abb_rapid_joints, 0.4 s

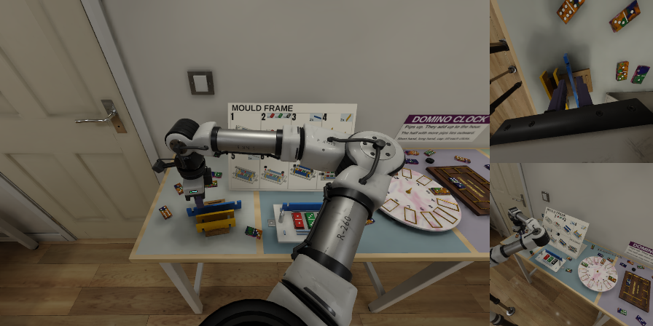R joints 37 103 -84 124 -76 87 -19, 595 176 925, 1 1 -100, 96 28 1, 20. Torso joints 587. Base. Head 6 41. Camera 254 8 1386, 75 8 -66, 10 -99 0
MoveAbsJ [37.2,103.4,-83.8,123.7,-76.0,87.3,-19.2], vmax, fine, tool0;
g_MoveTo 19.7;
Set_torso [586.7];
Set_base [0.0,0.0,0.0];
Set_head [5.8,41.4];

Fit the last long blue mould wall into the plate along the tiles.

MoveAbsJ [38.6,102.2,-85.4,124.2,-77.4,86.6,-20.9], vmax, fine, tool0;
Set_base [0.0,-0.1,0.0];
